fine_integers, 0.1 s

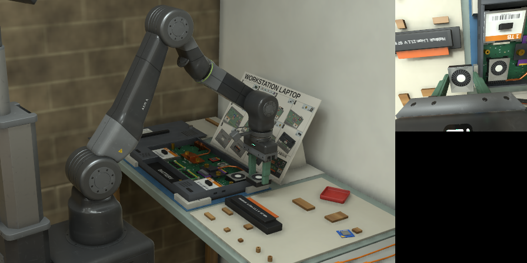R 555 -112 74, 0 0 -100, 12 99 0, 55. Base. Camera -621 -1328 827, 58 74 -34, 79 -61 1
55454,-11181,7426,1888,31358,60,5493,0,0,0

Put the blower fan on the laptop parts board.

55176,-13591,4844,1893,31364,-45,4541,11,6,3
